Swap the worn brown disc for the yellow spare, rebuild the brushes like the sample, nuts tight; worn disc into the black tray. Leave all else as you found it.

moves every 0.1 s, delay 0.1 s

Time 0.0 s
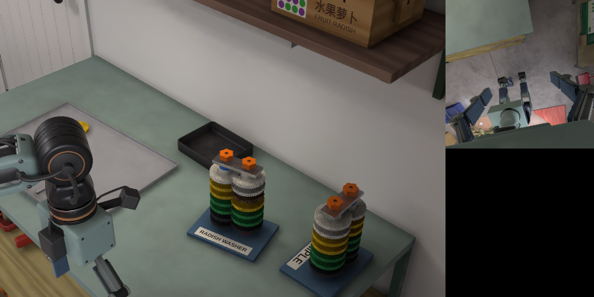C536 R447683410499600499572500430138e366628381

hold
R500498500
R500493500e500493500
R500487500e500486500
R500481500e500481500
R500476500e501480500
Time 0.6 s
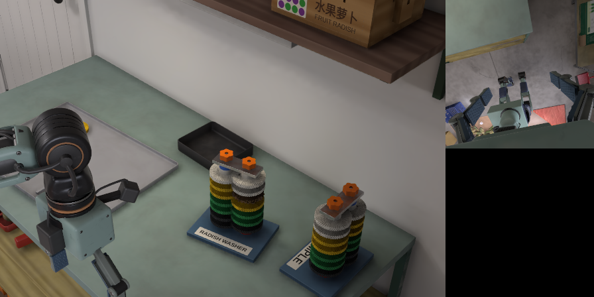C536 R447679410499600499572500430138e366625381

R500474500e501479501
R500477500e500479501
R500480500e500480500
R500480500e500480500
R500481500e500480500
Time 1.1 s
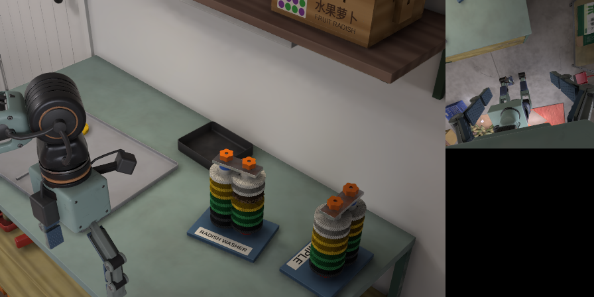C536 R447666410500600499572500430138e366614382

R500482500e500480500
R500481500e500479500
R500479500e500479500
R500479500e500480500
R500480500e500480500
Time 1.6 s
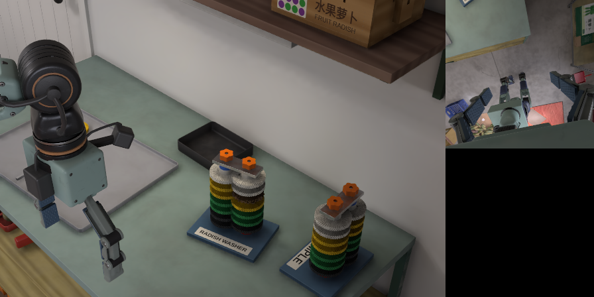C536 R447655410500600499572500430138e366603382

R500480500e500480500
R500482500e500480499
R500485500e499480499
R500491500e499485499
hold
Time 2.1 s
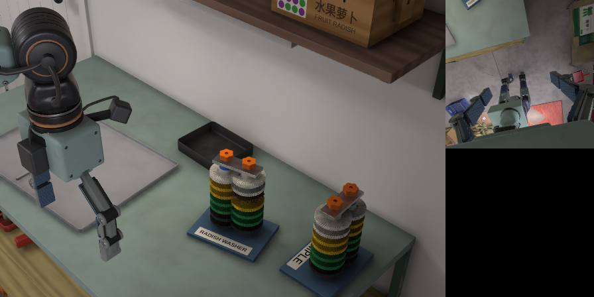C536 R447646410499600499572500430138e366592381

hold
hold
hold
hold
B502501500
B507505500
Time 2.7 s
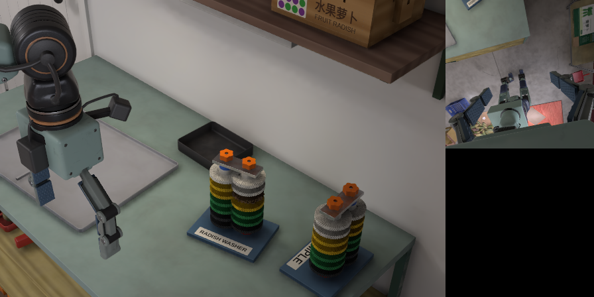C536 R447646410500600499572500430138e366590381

B515510499
B523516499
B530522499
B537527498
B543530497
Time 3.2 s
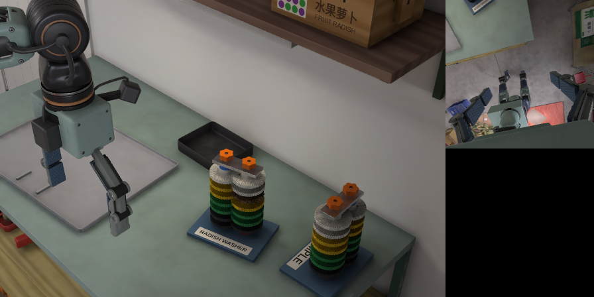C536 R449645423500600500572500430138e368590392

B547533498
B550535498
B551536498
R500500500 B550535497
B548534497
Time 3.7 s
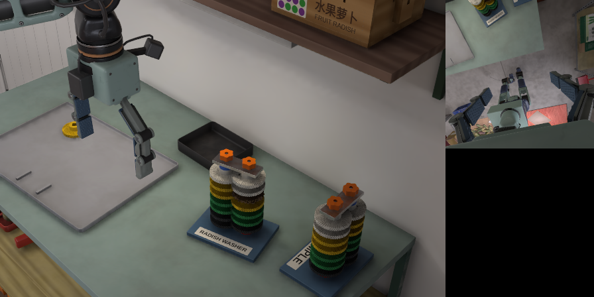C536 R455646454500600499571500429138e373590423

B546532498
B541529498
B537526498
B529521499
B522516499
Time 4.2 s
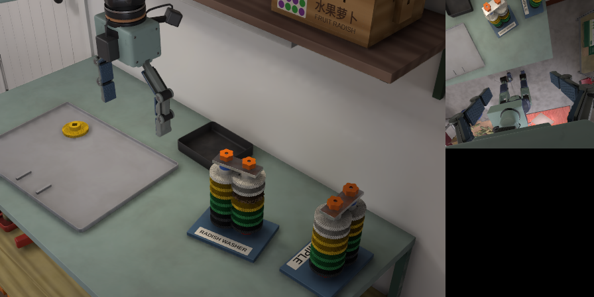C536 R460646481499600499570500429138e378590452

B515510499
hold
hold
hold
hold
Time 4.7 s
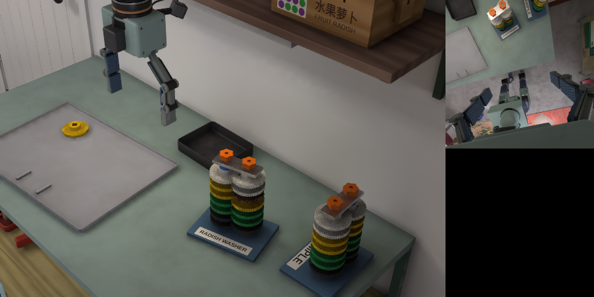C536 R461645486499600499570500429138e380590460

hold
hold
hold
R503506506501502499460
R507513513502504498460
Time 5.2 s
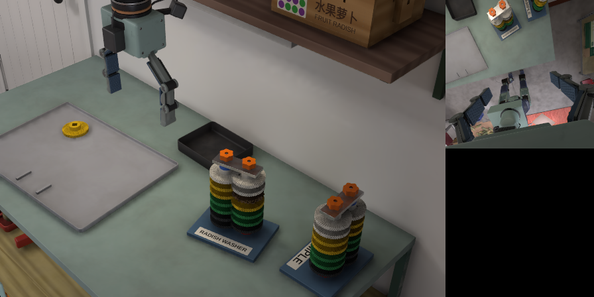C536 R461646486500600499570500428138e380590459

R512523522503506498460
R516530529503508497460
R518535533503510495460
R518535534504510494460
R518536535505510494460
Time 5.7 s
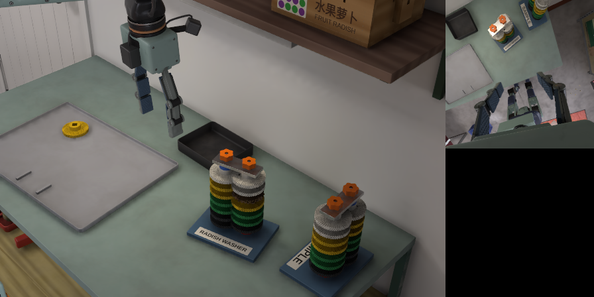C536 R469661500506600504559500419081e383591464

R519535534504510494471
R520536534504511494500
R519536535503511494500
R519535534503510494500
R518534533503509493500
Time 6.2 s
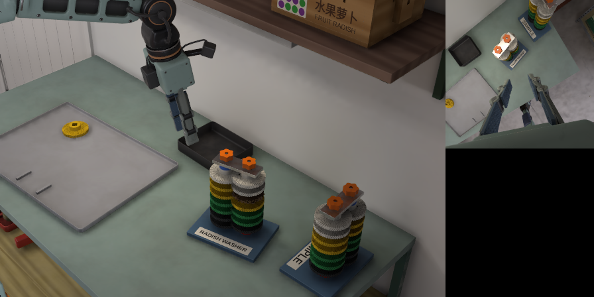C536 R479680519517598508542500409045e390594473

R515529527503508494500
R510521520502506496500
R507513512501504497500
R504507507501502498500
R502503502
